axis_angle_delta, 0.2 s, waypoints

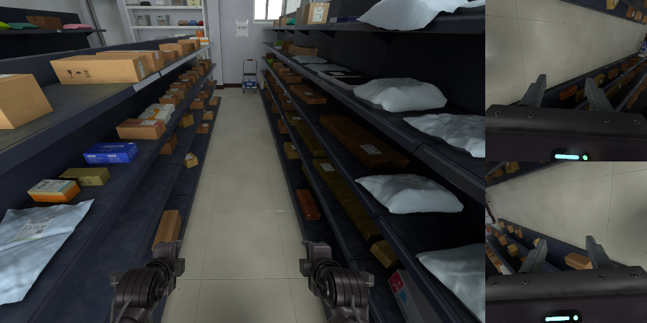R 451 -189 872, 70 0 -71, -71 0 -70, 60. L 452 190 873, 71 0 -70, 70 0 71, 60. Base. Head 0 34. Camera 139 -1 1425, 82 0 -57, 0 -100 0

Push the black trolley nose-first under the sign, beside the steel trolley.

right position: 0.0 0.1 0.0
left position: 0.0 0.1 0.0; rotation: -0.90 0.44 0.09 0.1
base: -1.8 0.0 0.1
head: 0.0 0.1
